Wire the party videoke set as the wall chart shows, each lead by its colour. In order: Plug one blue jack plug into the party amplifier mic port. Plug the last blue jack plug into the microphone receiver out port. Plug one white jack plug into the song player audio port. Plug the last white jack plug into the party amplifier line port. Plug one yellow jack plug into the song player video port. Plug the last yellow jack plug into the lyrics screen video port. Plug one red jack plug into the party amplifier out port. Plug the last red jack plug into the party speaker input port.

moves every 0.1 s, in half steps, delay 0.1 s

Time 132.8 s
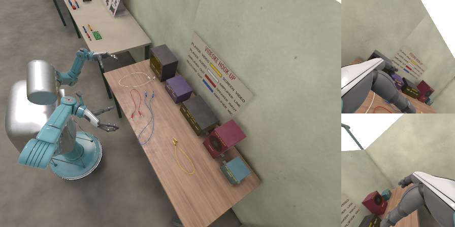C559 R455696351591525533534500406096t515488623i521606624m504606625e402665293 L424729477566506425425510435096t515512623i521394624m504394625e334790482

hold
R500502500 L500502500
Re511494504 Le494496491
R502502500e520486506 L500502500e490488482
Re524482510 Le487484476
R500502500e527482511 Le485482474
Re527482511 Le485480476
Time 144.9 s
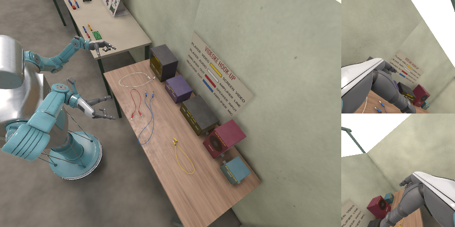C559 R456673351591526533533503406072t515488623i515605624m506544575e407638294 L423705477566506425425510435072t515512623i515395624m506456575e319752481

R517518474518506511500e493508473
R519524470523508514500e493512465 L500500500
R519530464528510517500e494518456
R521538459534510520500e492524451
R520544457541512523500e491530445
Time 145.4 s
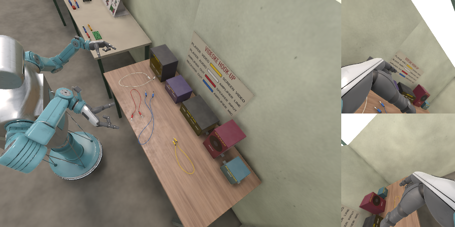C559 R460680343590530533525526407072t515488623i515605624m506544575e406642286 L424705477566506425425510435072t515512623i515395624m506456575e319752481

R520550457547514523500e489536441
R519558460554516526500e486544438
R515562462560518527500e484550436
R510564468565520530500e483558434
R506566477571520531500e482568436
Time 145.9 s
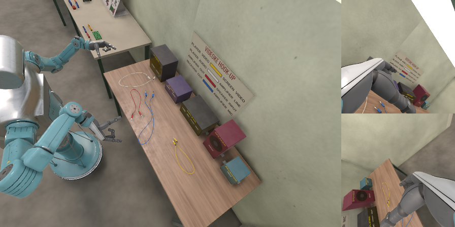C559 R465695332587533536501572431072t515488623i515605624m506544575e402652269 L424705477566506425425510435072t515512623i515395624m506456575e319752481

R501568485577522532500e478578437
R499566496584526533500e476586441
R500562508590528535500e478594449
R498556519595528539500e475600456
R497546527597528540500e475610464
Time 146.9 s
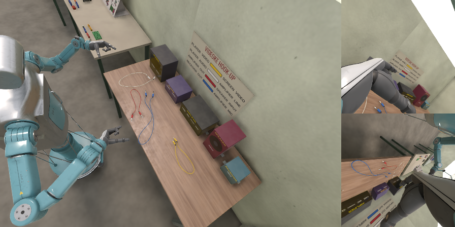C559 R466720341588525541453527584072t515488623i515605624m506544575e391705249 L424705477566506425425510435072t515512623i515395624m506456575e319752481

R515504544606526555500e484626542
R519502545604524555500e486620556
R519506545603520558500e487614570
R517510548601516560500e487606580
R516514552597514561500e491598589
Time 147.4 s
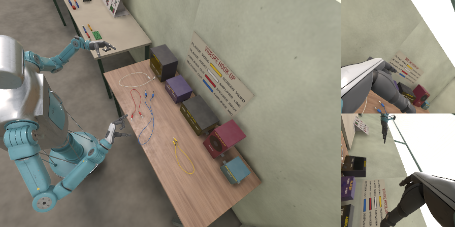C559 R471722354584527547487426566072t515488623i515605624m506544575e387737261 L424705477566506425425510435072t515512623i515395624m506456575e319752481

R513518559591512560500e492586597
R507522566585508561500e493574603
R500524575581504562500e494564605
R498536576573508561500e493550603
R506570560549516564500
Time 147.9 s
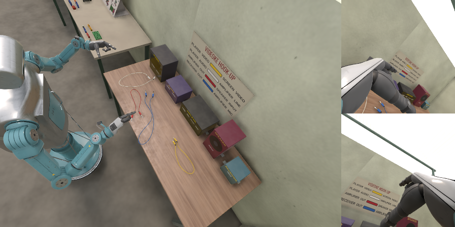C559 R472728372572526564542410490072t515488623i515605624m506544575e385760287 L424705477566506425425510435072t515512623i515395624m506456575e319752481

R510606539521522565500
R501630528498522564500
R485636525487518562500
R469630528483510560500e493508536
R457614533483504558500e500504533
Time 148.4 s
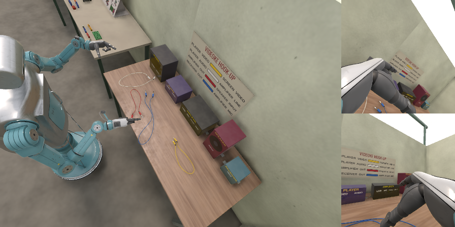C559 R471760382559559555580449469072t515488623i515605624m506544575e382766306 L424705477566506425425510435072t515512623i515395624m506456575e319752481

R455588539486500554500e507502537
R460556546495496546500e516498542
R471528548501496536500e524496538
R478508545504496530500e529492535
R483500540503494524500e526492530
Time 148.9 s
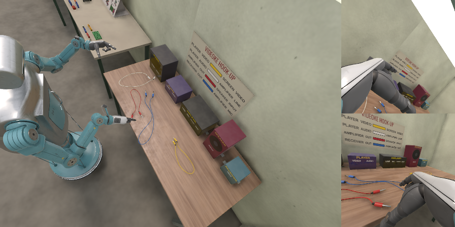C559 R459778394528581552595485472072t515488623i515605624m506544575e384767316 L424706477566506425425510435072t515512623i515395624m506456575e319752481

R486496533503494518500e521492524
R488496525503496514500e516492517
R491496518502496510500e512494512
R494498511501498506500
hold
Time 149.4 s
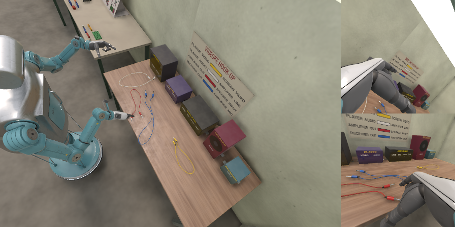C559 R456778401514583554597499476072t515488623i515605624m506544575e389765322 L424705477566506425425510435072t515512623i515395624m506456575e319752481

hold
hold
L500524498505494507500t500497501i500509502
L499554496513488516500t500491502i500514502
L497580493519482525500t500489501i500516497
L497598493525478532500t500488500i500511492
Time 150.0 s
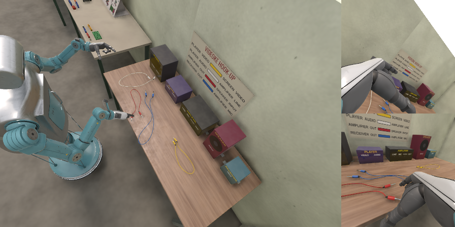C559 R456777402514583555597500476072t515488623i515605624m506544575e390765322 L424711477568513428427509432064t515509624i515403626m506456575e317752480

L497608493525476536500t500491497i500510485
L496608491523476536500t500491492i501510486
L496608491521478537500t500488485i501511491
L498608492522478539500t500490485i501510497
L498608492520478541500t501489490i501506500
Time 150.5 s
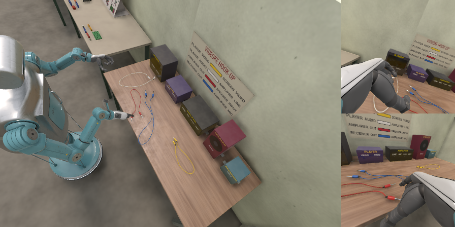C559 R456778402514583554597500476072t515488623i515605624m506544575e390765322 L423741475571549450441504419035t516490617i516424608m506456575e311757473

L498604492518478539500t501490496i501505500
L499584494514482532500t500495499i500501499
L499558496508488523500t500498499i501507498m500500498
L500532498505494513500t500503500i500501500m501500500
L500512500t501497500
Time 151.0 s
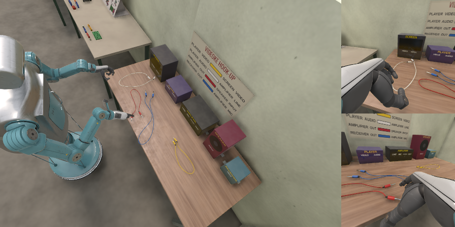C559 R456778402514583554597500476072t515488623i515605624m506544575e390765322 L422766474559575470455500411019t516478607i517432607m506456574e316762464

L500504500t500495499i500503499m500500499
Lt501489497i502509496m500500497
Lt500499500i500499500m500500501
Li499495502m500500502
Lt500503501
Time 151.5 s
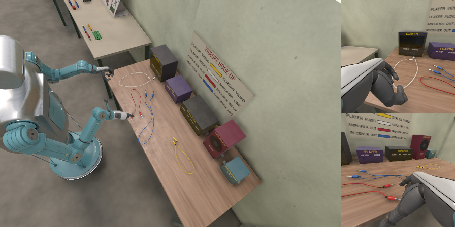C559 R456777402514583555597500476072t515488623i515605624m506544575e390765322 L422768474558577471456500410009t517471605i518438605m506456572e316763464

hold
hold
B507500503
B519499509
R504502501 B531498515
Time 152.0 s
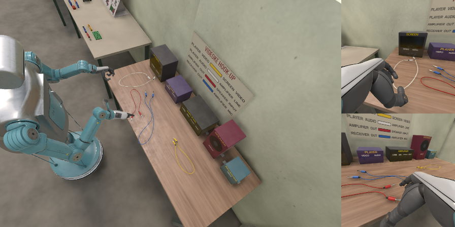C559 R457777403514583555597499477072t515488623i515605624m506544575e391765323 L422767475558576472456500410015t517474606i517432608m506456574e317763464

B542498521
B551498525
L500500502 B558498528
B561499529
B561499530
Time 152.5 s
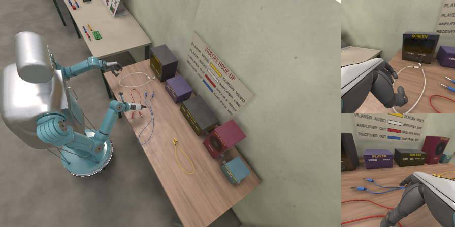C559 R479777423508583556599500486072t515488623i515605624m506544575e418765335 L438768492560576477465500406015t517474606i517432608m506456574e332763470

B558498529
B552498526
B544498521
B534499517
B522499511
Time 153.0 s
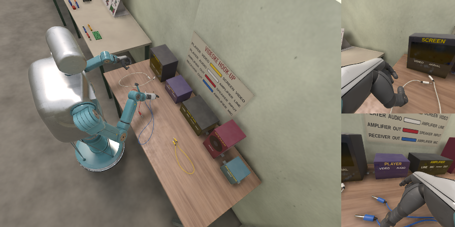C559 R502778447503583556600500496072t515488623i515605624m506544575e450765355 L454768511562577483474500403015t517474606i517432608m506456574e351763480

B510500505
R497498496500500500500
R498498498
hold
hold
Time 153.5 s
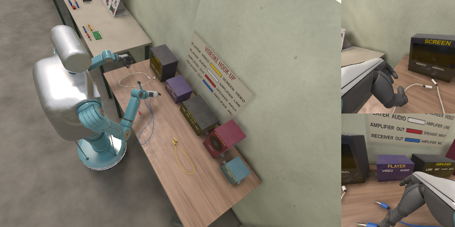C559 R504777450502583556600500497072t515488623i515605624m506544575e456765359 L455768514562577484475500403015t517474606i517432608m506456574e354762482

hold
hold
R496508501500510500500t500504501i500491501e500500502
R492518502500518500500t500510501i500486501e501498504
R488522502500522500500t500512501i500485496e503498506
R490520502500520500500t500511499i500487489e505496507
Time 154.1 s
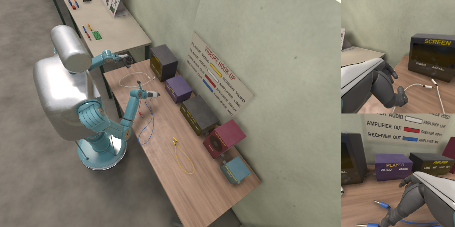C559 R503779451505583556600500491062t515493624i515596625m506544575e456764359 L455768514562577484475500403015t517474606i517432608m506456574e354762482

R494512501500512500500t500511494i501487483e509496504
R498504500500506500500t500512487i501489488e513496502
Rt500511484i501490494
Rt501509488i501491499
R500500500t501512494i501494500
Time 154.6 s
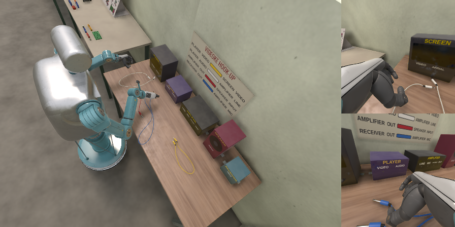C559 R502782451511583555598500480031t516513612i516574608m506544575e458764360 L455768514562577484475500403015t517474606i517432608m506456574e354763482

Ri500499499
Rt500504499i501494498m500500499
Rt500498500i500499500m501500500
Rt500499500
R502506508500496500500t500502499i500499499
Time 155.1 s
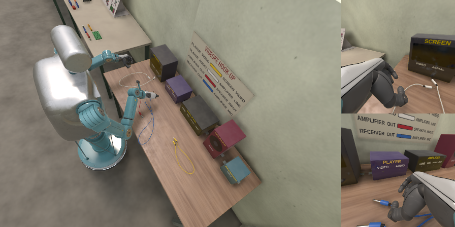C559 R502782451511583555598500480017t517523606i518566607m506543574e458764360 L455768514562577484475500403015t517474606i517432608m506456574e354763482

R506518519500490500500t500509498i501492497m500500497
R510536533500486500500t501503500i500501500m499500500
R514554542500482500500
R513560538500484500500t500498501
R507550523500490500500
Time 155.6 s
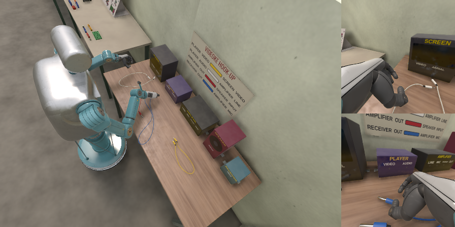C559 R504790457506583555599500490013t517527606i518566607m506543574e460763362 L455768514562577484475500403015t517474606i517432608m506456574e354763482

R502534510500494500500
R500518502
hold
hold
R500502500
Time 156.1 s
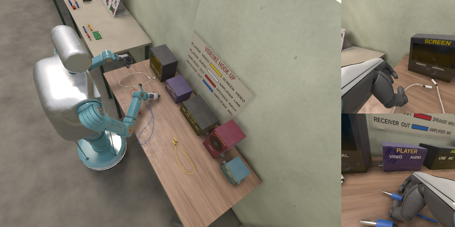C559 R505797460503583556600500495015t517526606i517568607m506543574e460762364 L455768514562577484475500403015t517474606i517432608m506456574e354763482

hold
hold
hold
Rt500504500i500496500
Rt500505500
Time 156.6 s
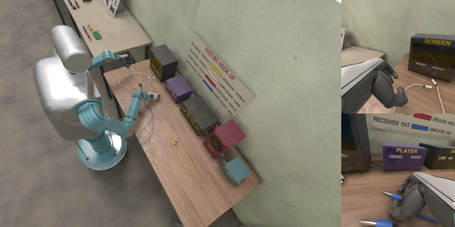C559 R505797460503583556600500495015t517526606i517568607m506543574e460762364 L455768514562577484475500403015t517474606i517432608m506456574e354763482

R498502500i500495500
R496502501500502498500i501495500
R496500501
R496500501502500498500t500502500i501495500e504498497
R496500501i500495500
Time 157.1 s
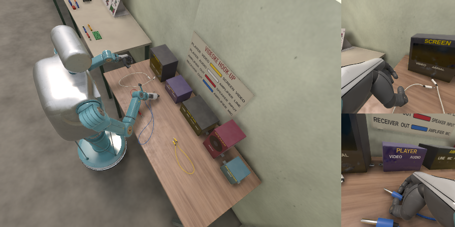C559 R504797460504583555600499494006t518531606i518561608m506543574e459763364 L455768514562577484475500403015t517474606i517432608m506456574e354763482

Rt500502500i500495500
Rt500500499i500499499
Rt500504498i501497497m500500498
Rt500507496i501493495m500500497
Rt500508496i501493496m500500497
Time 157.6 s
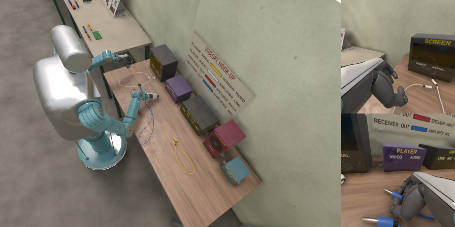C559 R504797461504583556600498495004t518532606i519558607m506543574e460762363 L455768514562577484475500403015t517474606i517432608m506456574e354762482

Rt501508497i502492497m500500497
R500500500m500500497
R498496498i501491496m500500497
R492476489500502500500m500500497
R489452476500504500500
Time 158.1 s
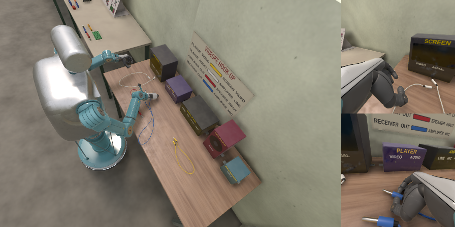C559 R504797460504583556600498495001t518534606i519557608m506544568e460762363 L455768514562577484475500403015t517474606i517432608m506456574e354762482

R496432450500510500500t501508496m500500497
R510428425500516500500e515500452
R529442407502522500500m500500497e523496441
R548464399502526500500e516498436
R558482397502528502500m500501498e506498438
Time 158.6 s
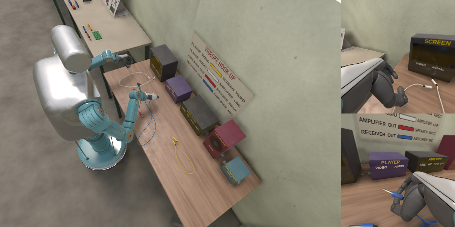C559 R505781445511582556599498483001t518534606i518557608m506544564e462763353 L455768514562576484475500403015t517474606i517432608m506456574e354762482

R564494400502530502500e505494440
R568502401502530500500e503492444
R573508402502530500500e502492449
R574510406502532500500e502492459
R577514412502536500500e505492473
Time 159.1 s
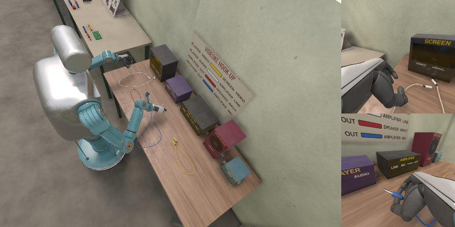C559 R523780417525581553590500457002t518534606i518557608m506545562e463761337 L455768514562577484475500403015t517474606i517432608m506456574e354763482

R582516417502542498500e509494492
R586518426500546498500e512496512
R582518450500546500500
R572518474500544500500
R549516492500534498500
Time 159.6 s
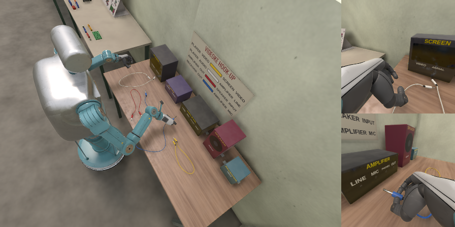C559 R546784396544580541568500426002t518534606i518557608m506545562e466760337 L455768514562577484475500403015t517474606i517432608m506456574e354762482

R529510504500524498500
R516504507500514500500
R507502507500506500500
hold
hold
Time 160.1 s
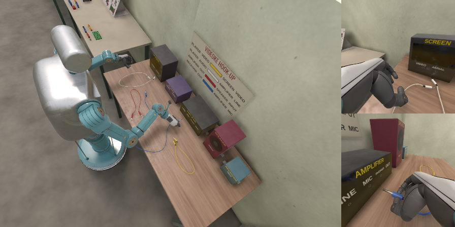C559 R554787395551580531551500414002t518534606i518557608m506545562e469759347 L455768514562577484475500403015t517474606i517432608m506456574e354762482

hold
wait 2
R509500504496500503500
R520500510495500507500
R532500518494500511500
R537500521492500512500
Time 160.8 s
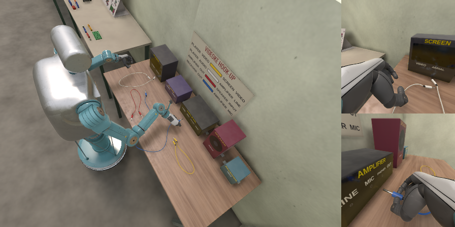C559 R556787396550582530551500414002t518534606i518557608m506545562e471758350 L455768514562577484475500403015t517474606i517432608m506456574e354762482

R532498518494498509500
R523498514497498507500
R514500508
hold
hold
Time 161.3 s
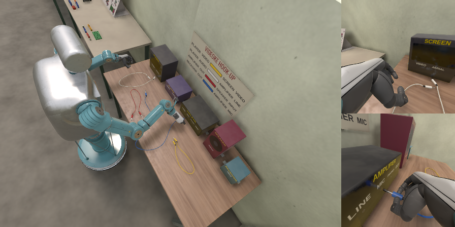C559 R563787400543586526552500415002t518534606i518557608m506545562e477753358 L455768514562577484475500403015t517474606i517432608m506456574e354762482

hold
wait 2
R502500502
R504500501502500498500
R507500505
R509500504
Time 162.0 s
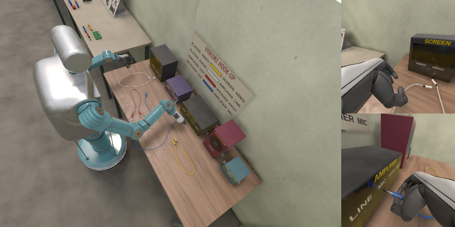C559 R564787401544586527552500415002t518534606i518557608m506545562e477753358 L455768514562577484475500403015t517474606i517432608m506456574e354762482

R509500506
R509500506
R509500504
R505500503
hold
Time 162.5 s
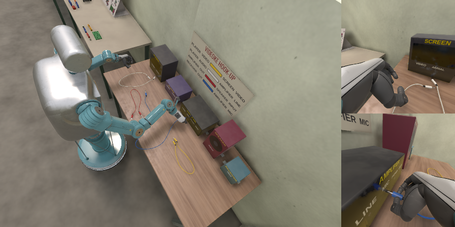C559 R566787402544586527552500415002t517534606i518557608m506545562e479751360 L455768514562577484475500403015t517474606i517432608m506456574e354762482

hold
Ri502491495
R504500501501498496500t502513493i503486491m500500501
R507500503506498491500t503516491i504483488
R509500504508500486500t503517491i504482488
R512498508506500491500e503498495
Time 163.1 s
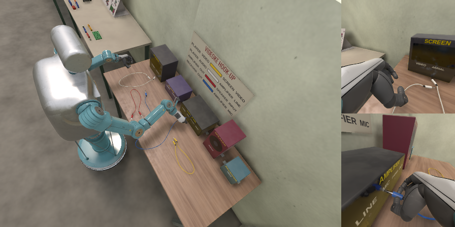C559 R567787402546584529553500415001t517535605i519557607m506545563e478752360 L455768514562577484475500403015t517474606i517432608m506456574e354762482

R512498510
R514498510m500500499
R514496510
R514496511
R517496515
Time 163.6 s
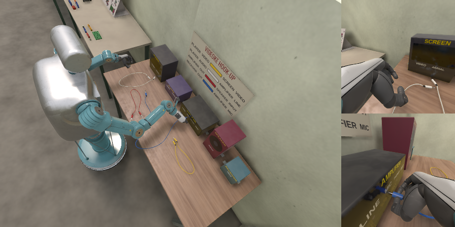C559 R569787403550581531552500415001t517535605i518557608m506545563e479751360 L455767514562576484475500403015t517474606i517432608m506456574e354762482

R518496517
R520494519
R522494520
R520496517t504517490i504482488
hold
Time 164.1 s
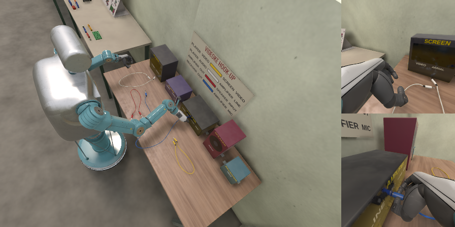C559 R571787405550581530552500415001t516535605i518557608m506545562e480749363 L455768514562577484475500403015t517474606i517432608m506456574e354763482

hold
Rt504517491i504483489
R505496507t502508497i502491496
R503498504t500499500i500499500
R502500502i500501500
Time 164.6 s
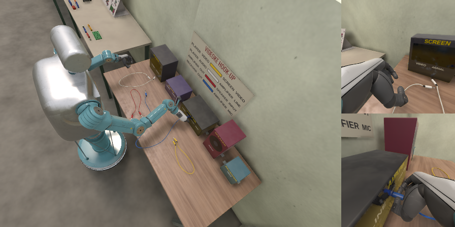C559 R571787405550581530552500415001t516535605i518558608m506545562e480749363 L455767514562576484475500403015t517474606i517432608m506456574e354763482

Rt500498500i500501500
R500500502t500498500i500502500
R500498500t500496500i499503499
R498498500t501494500i499507499m500499505
Rt501496501m500498507
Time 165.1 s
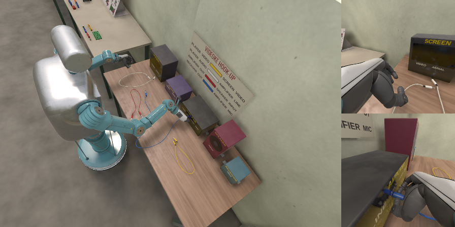C559 R571786405550581531553500415006t516532605i518561608m506545562e480749362 L455768514562577484475500403015t517474606i517432608m506456574e354762482

R500500500i499503500m500499509
Rt501500501m500500506
R498496498t501498500i500502500m500501504
R486478492
R471462485i500501500m500500502
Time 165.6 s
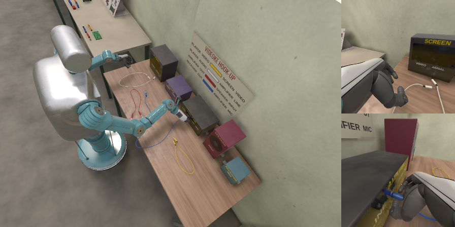C559 R571786405550581531553500415013t517527606i517567607m506543572e480749362 L455768514562577484475500403015t517474606i517432608m506456574e354762482

R447456498500488500500m500500501
R424464519498476500500
R412482537498466500500e469528457
R406498553498460500500e470524461
R404504559498456502500e470522469
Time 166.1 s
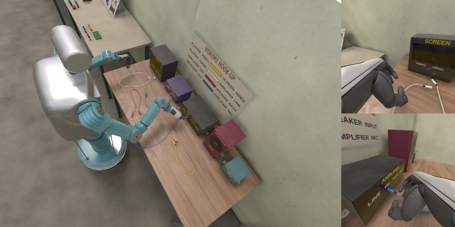C559 R555777408545581538565500424015t517526606i517568607m506543574e474756353 L455768514562577484475500403015t517474606i517432608m506456574e354763482

R404506561500456502500e471518477
R406508561500456502500e474514481
R408508561498456502500e479512484
R408508561498456500500e484510489
R408508561500456500500e486508492
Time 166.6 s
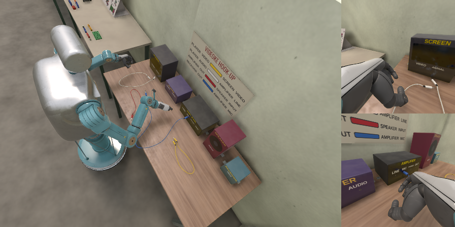C559 R529778425525582551590500456015t517526606i517568607m506543574e467760347 L455768514562577484475500403015t517474606i517432608m506456574e354762482

R408508561500456502500e487506498
R406508563500456502500e491504504
R408510563498456500500e494504509
R412510560498458500500e496502513
R430506548500466500500
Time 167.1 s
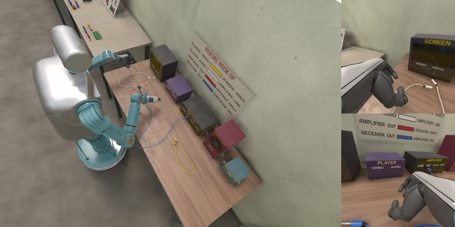C559 R503781442503583556600500496015t517526606i517568607m506543574e464762347 L455768514562577484475500403015t517474606i517432608m506456574e354763482

R452504534500476502500
R475504517500488502500
R489502506
R496500501500498500500
hold
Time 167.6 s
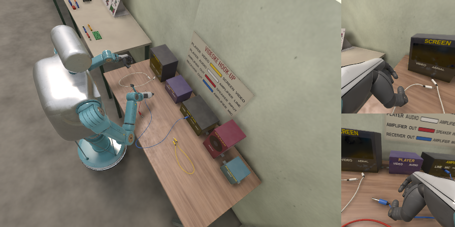C559 R491782450492583555599500514015t517526606i517568607m506543574e463762350 L455768514562577484475500403015t517474606i517432608m506456574e354762482

hold
hold
R499512516500498500500
R498528533500494500500
R495548548500492500500
